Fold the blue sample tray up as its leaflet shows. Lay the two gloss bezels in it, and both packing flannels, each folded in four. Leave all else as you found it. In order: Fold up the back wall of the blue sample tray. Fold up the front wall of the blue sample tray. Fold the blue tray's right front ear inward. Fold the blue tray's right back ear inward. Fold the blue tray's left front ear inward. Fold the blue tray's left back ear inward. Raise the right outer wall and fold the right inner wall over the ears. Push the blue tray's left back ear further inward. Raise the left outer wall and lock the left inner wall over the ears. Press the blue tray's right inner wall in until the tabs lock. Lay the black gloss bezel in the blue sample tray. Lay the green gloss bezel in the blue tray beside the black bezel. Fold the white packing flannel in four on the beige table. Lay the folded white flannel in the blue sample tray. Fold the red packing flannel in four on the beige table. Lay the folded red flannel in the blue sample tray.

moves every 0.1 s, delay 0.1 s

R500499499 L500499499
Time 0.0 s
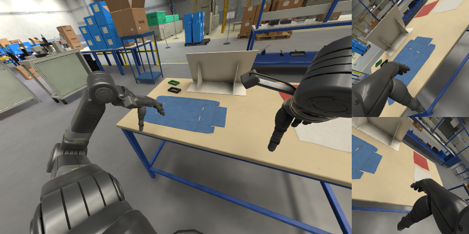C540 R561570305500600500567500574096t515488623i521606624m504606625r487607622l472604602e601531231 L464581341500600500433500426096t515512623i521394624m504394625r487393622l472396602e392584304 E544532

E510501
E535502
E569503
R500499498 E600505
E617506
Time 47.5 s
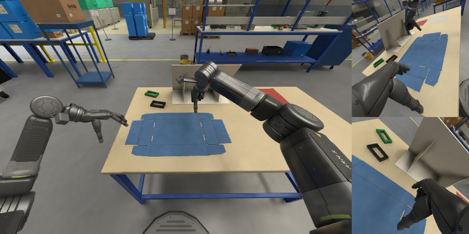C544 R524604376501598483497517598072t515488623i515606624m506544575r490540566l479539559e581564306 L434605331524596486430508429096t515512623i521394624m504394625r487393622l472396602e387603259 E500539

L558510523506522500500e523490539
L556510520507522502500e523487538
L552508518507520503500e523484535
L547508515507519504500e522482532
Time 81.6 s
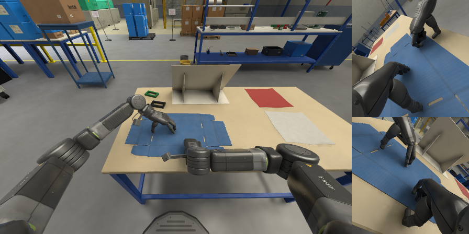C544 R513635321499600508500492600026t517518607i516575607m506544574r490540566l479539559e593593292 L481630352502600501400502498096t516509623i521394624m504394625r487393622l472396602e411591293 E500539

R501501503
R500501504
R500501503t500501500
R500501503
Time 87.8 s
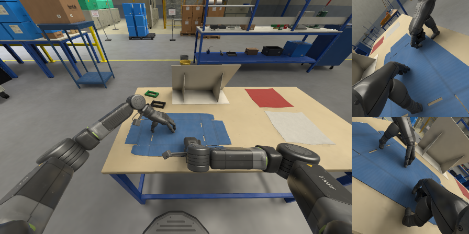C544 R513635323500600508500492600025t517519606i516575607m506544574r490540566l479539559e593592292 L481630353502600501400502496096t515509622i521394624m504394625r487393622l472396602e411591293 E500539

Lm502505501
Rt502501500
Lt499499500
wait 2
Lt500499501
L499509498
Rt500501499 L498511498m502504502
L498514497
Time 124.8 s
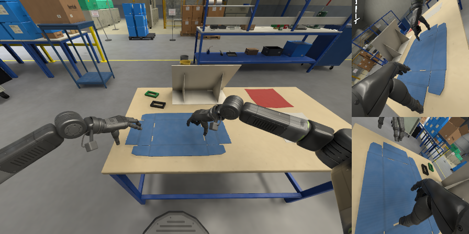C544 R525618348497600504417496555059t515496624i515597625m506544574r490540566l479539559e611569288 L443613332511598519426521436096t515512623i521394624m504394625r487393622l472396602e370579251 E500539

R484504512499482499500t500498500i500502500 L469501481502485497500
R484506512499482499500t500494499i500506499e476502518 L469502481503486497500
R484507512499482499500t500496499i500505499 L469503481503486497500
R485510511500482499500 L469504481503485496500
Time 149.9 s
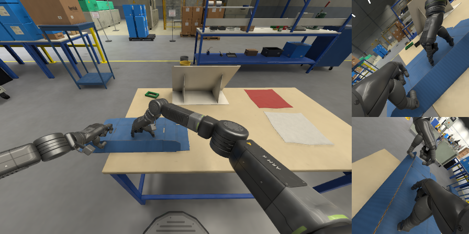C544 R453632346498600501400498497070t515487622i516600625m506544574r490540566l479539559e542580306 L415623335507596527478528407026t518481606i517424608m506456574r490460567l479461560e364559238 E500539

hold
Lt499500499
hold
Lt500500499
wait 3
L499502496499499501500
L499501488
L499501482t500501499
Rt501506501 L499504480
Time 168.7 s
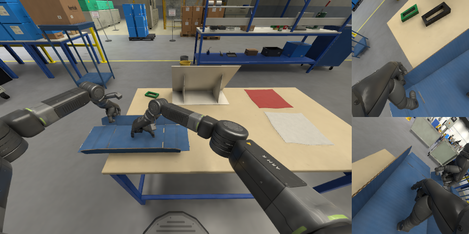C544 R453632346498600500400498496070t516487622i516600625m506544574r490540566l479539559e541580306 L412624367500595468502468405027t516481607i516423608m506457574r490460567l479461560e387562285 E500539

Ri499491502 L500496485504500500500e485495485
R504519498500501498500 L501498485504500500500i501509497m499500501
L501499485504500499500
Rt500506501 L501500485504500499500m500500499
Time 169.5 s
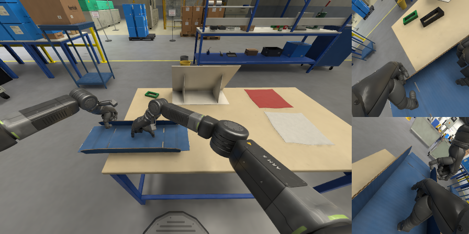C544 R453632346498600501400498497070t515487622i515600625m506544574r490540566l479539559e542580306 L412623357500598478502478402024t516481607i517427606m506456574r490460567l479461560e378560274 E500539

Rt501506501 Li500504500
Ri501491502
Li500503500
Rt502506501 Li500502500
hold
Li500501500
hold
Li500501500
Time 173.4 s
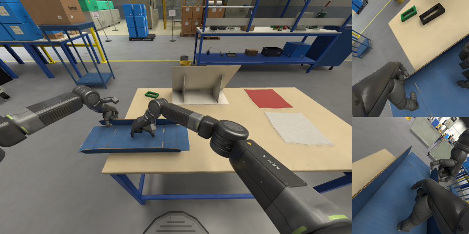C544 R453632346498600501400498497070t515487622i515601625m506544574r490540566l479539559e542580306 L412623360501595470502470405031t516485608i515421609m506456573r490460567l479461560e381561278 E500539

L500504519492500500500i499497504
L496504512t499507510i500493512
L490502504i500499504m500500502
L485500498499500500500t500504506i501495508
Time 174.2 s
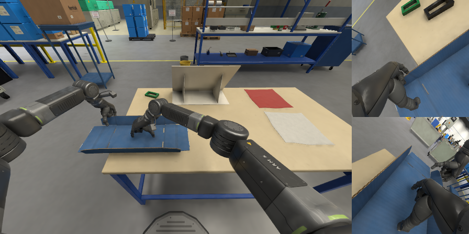C544 R453632346498600501400498497070t516487622i516600625m506544574r490540566l479539559e542580306 L405623365501592461502461408050t515497623i515408625m506456575r490460567l479461560e388562286 E500539

L486498498t502502501i501500500
L486498498t499507500i500494500
L486498498t499502500i500499500e496496497
L486497498t499507500i500494500
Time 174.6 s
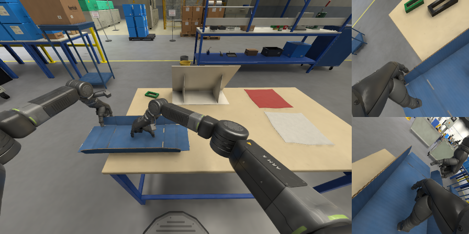C544 R453632346498600501400498497070t516487622i516601625m506544574r490540566l479539559e542580306 L400622364501592461502461408057t516502625i515404625m506456574r490460567l479461560e386561284 E500539

L486497498t500503500i500497500
L486498498t500507499i500493499
L487498499t500506498i500494498
L492499499
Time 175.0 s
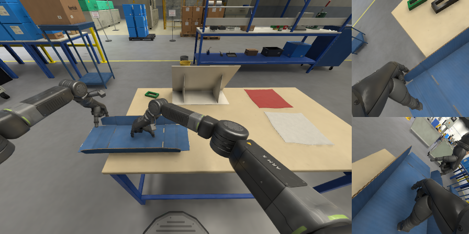C544 R453632346498600501400498497070t516487622i516600625m506544574r490540566l479539559e542580306 L394621363501592462502461408067t515509624i515398625m506456574r490460567l479461560e384560282 E500539

L497499500
hold
hold
hold
hold
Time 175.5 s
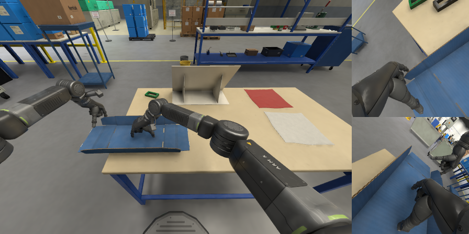C544 R453632346498600501400498497070t516487622i516600625m506544574r490540566l479539559e542580306 L393621362501592461502461408072t515512623i515394623m506456574r490460567l479461560e384560282 E500539

L502499500
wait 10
Ri500491502
hold
hold
hold
hold
hold
L502504493501500500500
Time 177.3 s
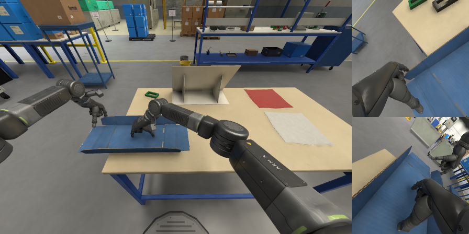C544 R453632346498600501400498497070t516487622i515600625m506544574r490540566l479539559e542580306 L393620362501592461502461408072t515512623i515394623m506456574r490460567l479461560e384560282 E500539

L502506486
L501504481
L501498481
Ri501491502 L503496479
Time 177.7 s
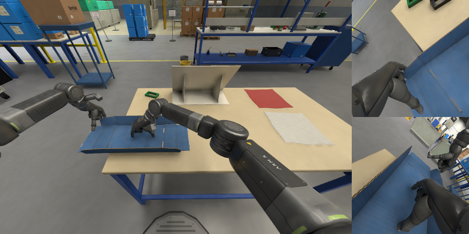C544 R453632346498600501400498497070t516487622i515600625m506544574r490540566l479539559e542580306 L394622357501593463502463407072t515512623i515394623m506456574r490460567l479461560e380561277 E500539

L505496477
L508496477
L511496478i500502501
R504519499 L516496481
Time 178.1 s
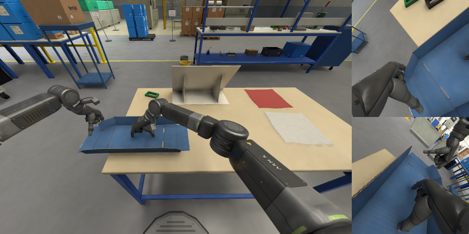C544 R453632346498600501400498497070t516487622i515600625m506544574r490540566l479539559e542580306 L396620348501593463502463407072t515512623i515393623m506456574r490460567l479461560e375560270 E500539

L519495484e495494492
L522495488
L523494491
L525495496
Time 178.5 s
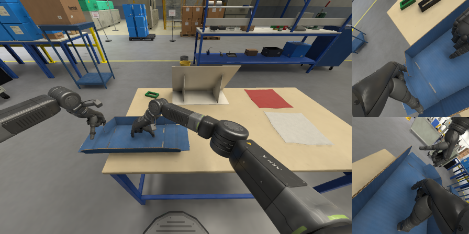C544 R453632346498600501400498497070t516487622i515600625m506544574r490540566l479539559e542580306 L403618342501593463502463407071t515512623i515395624m506456574r490460567l479461560e373558266 E500539

L526496500
L526498503
L524499506i501500500
L522500508
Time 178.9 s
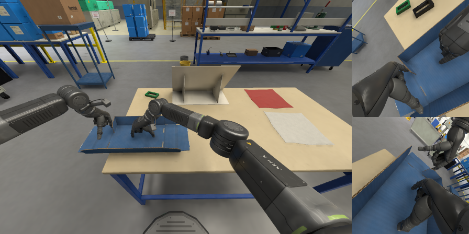C544 R453632346498600501400498497070t516487622i515600625m506544574r490540566l479539559e542580306 L412617342501593463502463407071t515512623i515395624m506456574r490460567l479461560e374558268 E500539

L520501510
L517502511
L513502510i500496499
L508502507
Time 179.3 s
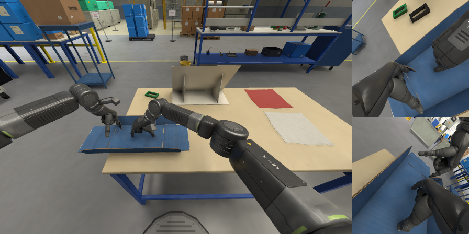C544 R453632346498600501400498497070t516487622i515600625m506544574r490540566l479539559e541580306 L419617345501593462502462407070t515512623i515398625m506456574r490460567l479461560e377558274 E500539

Li500496498
hold
hold
hold
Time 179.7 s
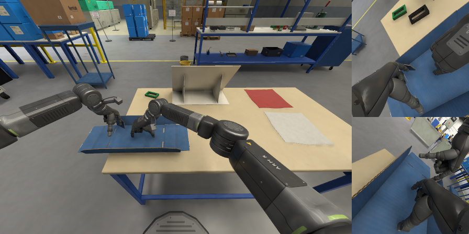C544 R453632346498600501400498497070t516487622i515600625m506544574r490540566l479539559e541580306 L421617346501593462502462407072t515512623i515394623m506456574r490460567l479461560e379559276 E500539

hold
hold
L500500501i500502500
Li500503501
Li501504502
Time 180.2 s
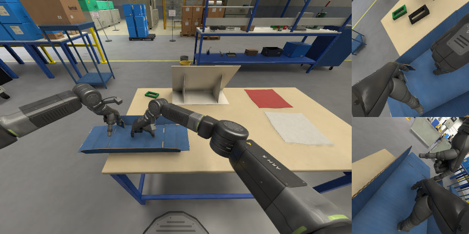C544 R453632346498600501400498497070t516487622i515600625m506544574r490540566l479539559e541580306 L421617346501593462502462407071t515512623i515395623m506456574r490460567l479461560e379559275 E500539

L500500501i501505502
Li501506502
Li500505501
hold
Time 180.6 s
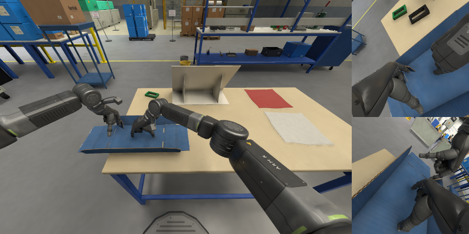C544 R453632346498600501400498497070t516487622i515600625m506544574r490540566l479539559e541580306 L421617346501593462502462407068t515512623i516402626m506456574r490460567l479461560e379559275 E500539

Li500502500
hold
hold
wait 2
Li500501501
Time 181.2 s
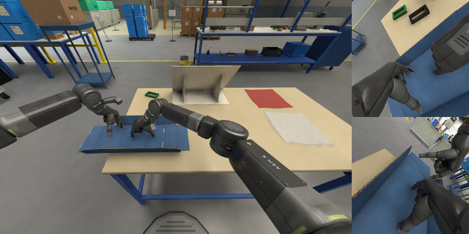C544 R453632346498600501400498497070t516487622i515600625m506544574r490540566l479539559e541580306 L421617346501593462502462407066t515512623i516405626m506456574r490460567l479461560e379559275 E500539

hold
hold
hold
Li500499499
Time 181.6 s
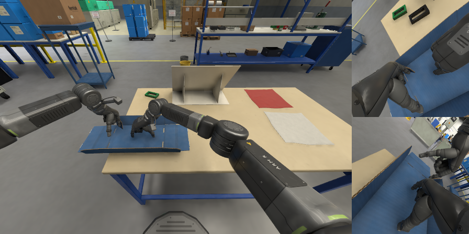C544 R453632346498600501400498497070t516487622i515600625m506544574r490540566l479539559e541580306 L421617346501593462502462407066t515512623i516405627m506456574r490460567l479461560e379559275 E500539

Li500498499
Li500497499
Li500497499
hold
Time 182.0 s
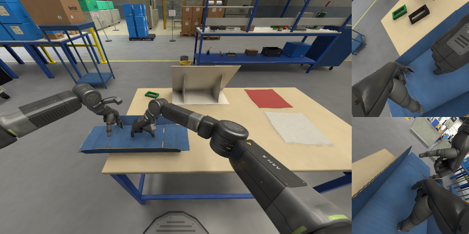C544 R453632346498600501400498497070t516487622i515600625m506544574r490540566l479539559e541580306 L421617346501593462502462407066t515512623i516404626m506456574r490460567l479461560e379559275 E500539

hold
Li499500500
hold
Li500501501
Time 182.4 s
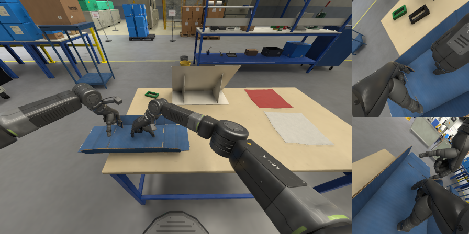C544 R453632346498600501400498497070t516487622i515600625m506544574r490540566l479539559e541580306 L421617346501593462502462407067t515512623i515403625m506456574r490460567l479461560e379559275 E500539

Li500502501
hold
Li501501500
Li501497499
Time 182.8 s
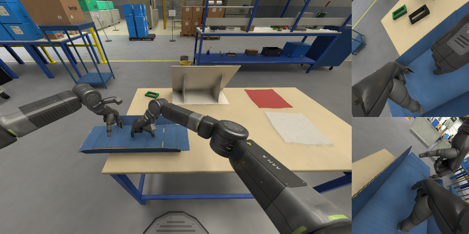C544 R453632346498600501400498497070t516487622i515600625m506544574r490540566l479539559e541580306 L421617346501593462502462407066t515512623i515405626m506456574r490460567l479461560e379559275 E500539

Li500492498
Li500490497
Li500491497
hold
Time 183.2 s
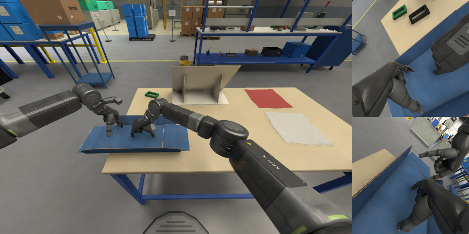C544 R453632346498600501400498497070t516487622i515600625m506544574r490540566l479539559e541580306 L421617346501593462502462407069t515512623i515399625m506456574r490460567l479461560e379559275 E500539

Li500498499
Li500501500
Li500503501
L498500500i501505502
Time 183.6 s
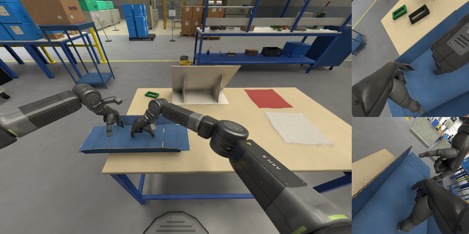C544 R453632346498600501400498497070t516487622i515600625m506544574r490540566l479539559e541580306 L421617346501593462502462407071t515512623i515395623m506456574r490460567l479461560e379559275 E500539

L491498495i501506502
L482497490i501506502
L475498488i500501501
L472500491i499494499
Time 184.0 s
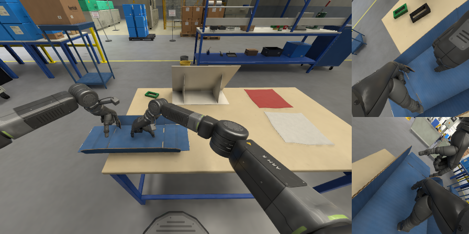C544 R453632346498600501400498497070t516487622i515600625m506544574r490540566l479539559e541580306 L417617344501593462502462407068t515512623i516402625m506456574r490460567l479461560e377559273 E500539

L470502495i499493498e490497484
L473503499502501500500
L478500500506502500500i500498499
L484496498511503499500
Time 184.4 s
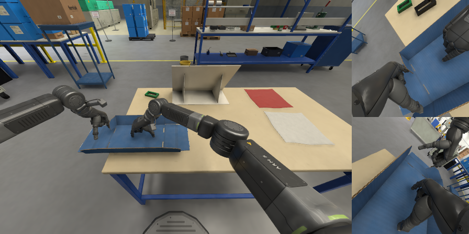C544 R453631346498600501400498497070t516487622i515600625m506544574r490540566l479539559e542579306 L406617341501593463502463407070t515512623i515398625m506456574r490460567l479461560e373558266 E500539

L486493494516505498500
L487491490519506498500
Ri500491502 L489489487520506498500
L491488485520506498500
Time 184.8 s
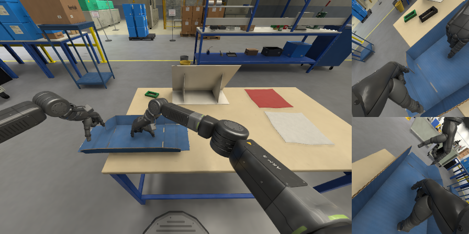C544 R453631346498600501400498497070t516487622i515600625m506544574r490540566l479539559e542579306 L400615340501598481496481402069t515512623i515398625m506456574r490460567l479461560e367558253 E500539

L493489484520506497500
L495491482520506497500
L498492481520506497500
L499494481520506497500
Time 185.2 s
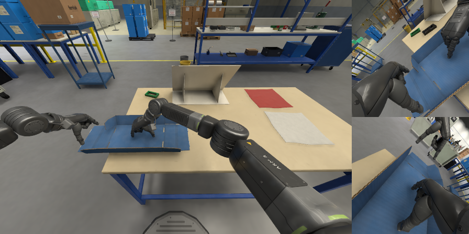C544 R453631346498600501400498497070t515487622i515600625m506544574r490540566l479539559e542579306 L398611334503600509488509401069t515512623i515398625m506456574r490460567l479461560e364557235 E500539

Ri501491502 L500496480520506497500
L500500481519506497500
L501502485515505498500
L501507491511503498500
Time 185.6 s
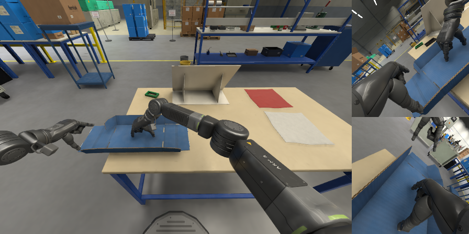C544 R453631346498600501400498497070t515487622i515600625m506544574r490540566l479539559e542580306 L397608327508594534481535408069t515512623i515398625m506456574r490460567l479461560e364554218 E500539

L502514499
L502522504
R504520500 L501526507
L500524507
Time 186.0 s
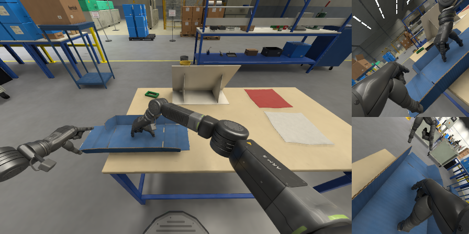C544 R453631346498600501400498497070t515487622i515600625m506544574r490540566l479539559e542580307 L398613325510590543479544413069t515512623i515398625m506456574r490460567l479461560e364556214 E500539

L500515505
Ri501491502 L501506503500501501500
R504520499
hold
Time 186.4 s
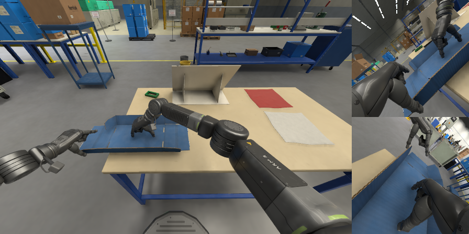C544 R453631346498600501400498497070t515487622i515600625m506544574r490540566l479539559e542580306 L398619327510590543479544413070t515512623i515398625m506456574r490460567l479461560e364559217 E500539

hold
Ri502491502
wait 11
Ri501491502
L500502505
L500504513499499499500
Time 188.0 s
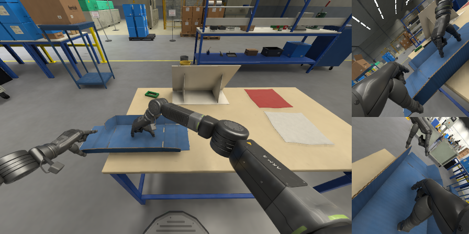C544 R453631346498600501400498497070t515487622i515600625m506544574r490540566l479539559e542580306 L398619327510590543478544413070t515512623i515398625m506456574r490460567l479461560e364559217 E500539

L499505520
L499501523499498499500
L500499523500498500500
L502498524500497500500
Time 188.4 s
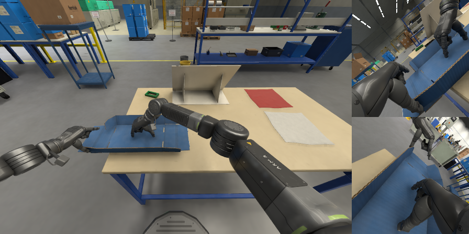C544 R453631346498600501400498497070t515487622i515600625m506544574r490540566l479539559e542580306 L397620333510590542480544412070t515512623i515398625m506456574r490460567l479461560e363559223 E500539

L505497526500497500500
L508497526500497500500
L512497524500497500500
L515497521500497500500
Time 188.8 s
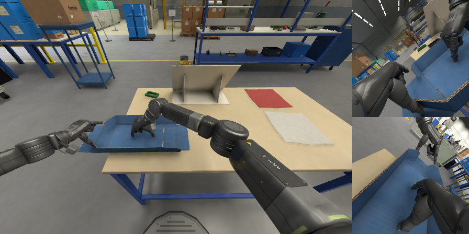C544 R453631346498600501400498497070t515487622i515600625m506544574r490540566l479539559e542580306 L399619342509590543483544412071t515513622i515398625m506456574r490460567l479461560e363557233 E500539

L518496518500497500500
L521495514500497500500
L523495510500497501500t500499500
L525495507500496501500t500498500
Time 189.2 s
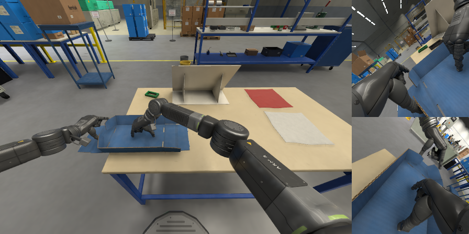C544 R453631346498600501400498497070t515487622i515600625m506544574r490540566l479539559e542580306 L406618348507590543487544411071t515513622i515398625m506456574r490460567l479461560e364556241 E500539

L525496503500496500500t500498500
L524498499t501496501
L522499496499498500500
L520500494499497500500
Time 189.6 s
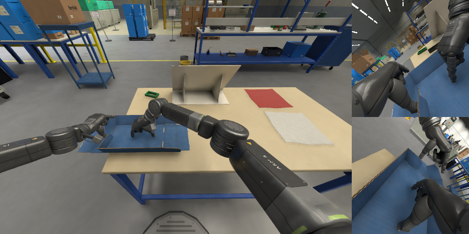C544 R453631346498600501400498497070t515487622i515600625m506544574r490540566l479539559e542579306 L415616348505590544491544411067t514509623i515397625m506456574r490460567l479461560e366555247 E500539

L519501493t502499500
L516502492500498500500
L513503492500498500500
L510503492500498500500
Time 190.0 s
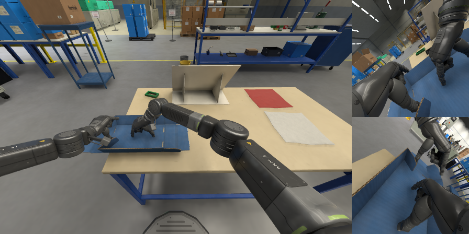C544 R453631346498600501400498497070t515487622i515600625m506544574r490540566l479539559e542579306 L421616345504590544493544410066t516507623i515397625m506456574r490460567l479461560e366556250 E500539

L508503494
L505502497
hold
hold
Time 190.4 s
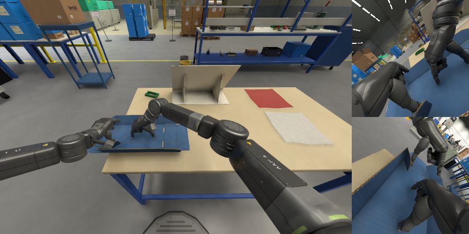C544 R453631346498600501400498497070t515487622i515600625m506544574r490540566l479539559e542579306 L424617343503590544495544410066t516507623i515397625m506456574r490460567l479461560e366556250 E500539

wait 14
Ri502491502
hold
L498500504
L491498509500501501500
L484497514500502501500
Ri501491502 L479497516500503500500t499502500
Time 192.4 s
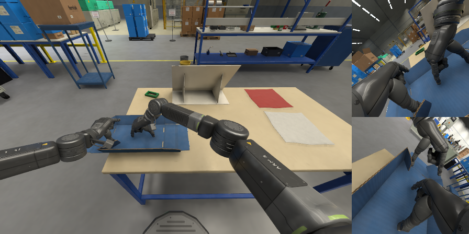C544 R453631346498600501400498497070t516487622i516600625m506544574r490540566l479539559e542579306 L423617344503590544494544410066t516507623i515396624m506456574r490460567l479461560e366556250 E500539

L476499513500504500500t499504500
L473501510500504500500t499504500
L477502506
L487501503
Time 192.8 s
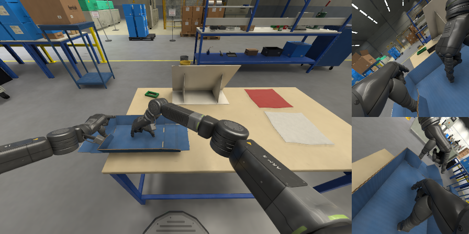C544 R453631346498600501400498497070t516487622i516600625m506544574r490540566l479539559e542579306 L414616348505590544490544411070t515511623i515396624m506456574r490460567l479461560e365556247 E500539

hold
hold
hold
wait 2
L501501502
